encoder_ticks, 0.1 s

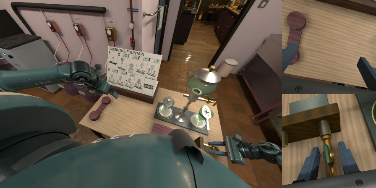R joints 46 69 -90 86 -48 46 -108, 354 -300 45, 0 67 -74, 100 0 0, 34. L joints 24 86 -35 135 -116 72 51, 366 330 243, 34 0 -94, 0 -100 0, 110. Torso joints 496. Base. Head 20 49. Camera 103 27 642, 62 23 -75, 35 -94 0
2572,2832,1025,3031,1504,2576,824,34,2322,3025,1650,3585,730,2866,2627,110,496,0,0,2048,2280,2602

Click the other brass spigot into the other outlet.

2572,2832,1025,3031,1504,2576,824,7,2322,3025,1650,3585,730,2866,2627,110,496,0,0,2048,2280,2602
